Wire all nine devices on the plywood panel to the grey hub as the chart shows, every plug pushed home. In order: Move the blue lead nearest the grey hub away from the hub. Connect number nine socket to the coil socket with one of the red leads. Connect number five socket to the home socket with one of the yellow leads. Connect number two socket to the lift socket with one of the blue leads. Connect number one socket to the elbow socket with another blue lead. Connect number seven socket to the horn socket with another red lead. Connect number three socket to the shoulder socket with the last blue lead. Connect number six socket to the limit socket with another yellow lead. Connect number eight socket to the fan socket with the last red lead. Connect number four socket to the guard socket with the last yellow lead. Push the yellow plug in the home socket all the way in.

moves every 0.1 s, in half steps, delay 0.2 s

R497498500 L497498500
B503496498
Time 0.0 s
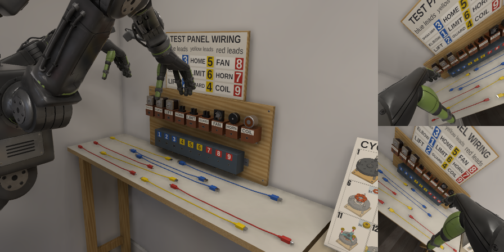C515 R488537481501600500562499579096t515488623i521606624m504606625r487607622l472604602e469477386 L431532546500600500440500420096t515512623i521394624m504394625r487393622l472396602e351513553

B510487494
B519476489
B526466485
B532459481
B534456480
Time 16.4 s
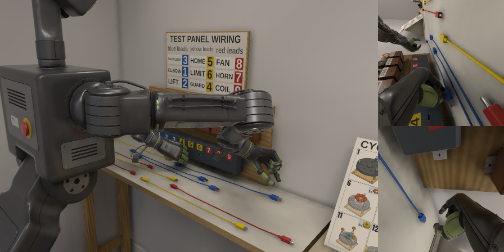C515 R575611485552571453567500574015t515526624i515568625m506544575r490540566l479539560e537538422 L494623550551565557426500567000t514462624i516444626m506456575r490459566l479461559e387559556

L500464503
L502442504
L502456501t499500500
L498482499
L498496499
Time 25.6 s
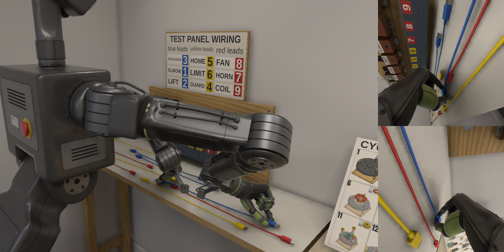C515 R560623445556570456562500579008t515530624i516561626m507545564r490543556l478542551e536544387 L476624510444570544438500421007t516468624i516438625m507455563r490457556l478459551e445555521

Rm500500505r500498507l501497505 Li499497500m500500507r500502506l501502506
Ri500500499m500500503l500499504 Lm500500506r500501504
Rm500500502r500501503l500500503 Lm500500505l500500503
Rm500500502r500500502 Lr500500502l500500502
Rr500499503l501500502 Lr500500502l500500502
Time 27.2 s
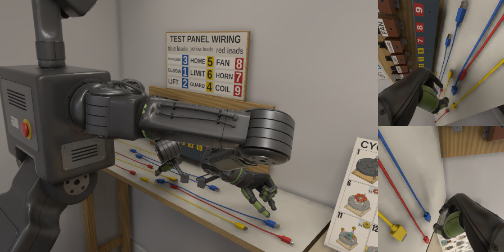C515 R561615445556570456562500579016t515525624i515569625m506543574r490540566l478539560e535541383 L476615510444570544438500421016t515475624i515432625m507456574r490459566l478461559e447545522

R447476542500494500500 L456478552500512500500e459484562
R431470554500492500500 L444472568500516500500e443486575
R428470558500492500500 L441472571500518500500
R432474553500494500500 L442474569500518500500
R434474551500494500500 L445474566500518500500
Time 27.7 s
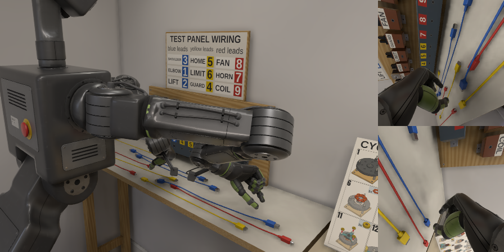C515 R551611453557571459559500581016t515525624i515569625m506543574r490540566l478539560e537541391 L469612519448570548432500426016t515475624i515432625m507456574r490459566l478461559e439543534

R434472551498492499500e501504579 L445472566500518500500
R431472552498492499500e498500587 L444472568502518501500e421448551
R431472554500494500500e492500587 L442472569502516501500e414448543
R432472553500494500500 L444474568500516500500e405450538
R455482535500494500500 L461482543500512500500
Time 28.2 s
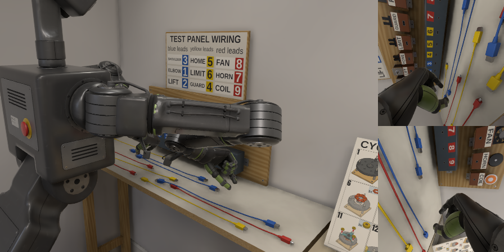C515 R533604468560570463553500585016t515525624i515569625m506543574r490540566l478539560e538542412 L454605538457570557420500440016t515475624i515432625m507456574r490459566l478461559e419530550

R481492513 L484492516
hold
hold
hold
hold
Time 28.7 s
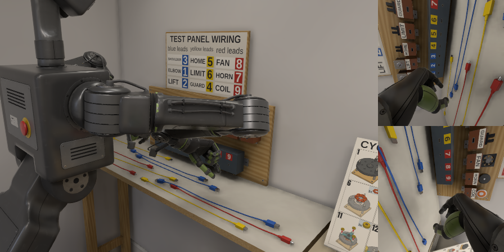C515 R523600476562571465550500587016t515525624i515569625m506543574r490540566l478539560e536542424 L446601548462570560415500447016t515475624i515432625m507456574r490459566l478461559e405523556

B501502503
R498498499 B506509516
B512519533
B517526546
B518529551
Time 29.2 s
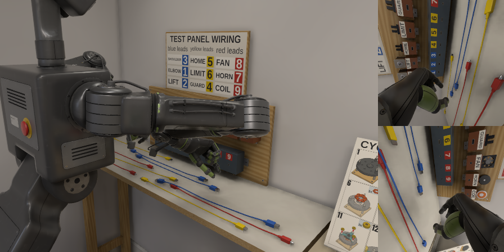C515 R522600479562571467548499588016t515525624i515569625m506543574r490540566l478539560e536542428 L444601550461570560417500445016t515475624i515432625m507456574r490459566l478461559e402523557

B516526545
B511517529
B504506511
hold
hold
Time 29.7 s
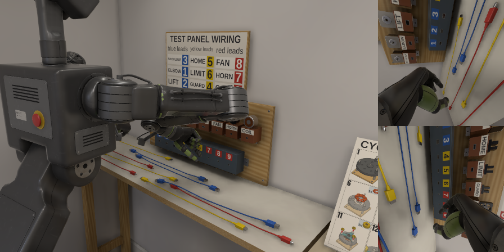C515 R508600514567570476533500594016t515525624i515569625m506543574r490540566l478539560e531542463 L419602571452571552426500432016t515475624i515432625m507456574r490459566l478461559e378523569

R500500500500500500500
hold
R495498507
hold
hold
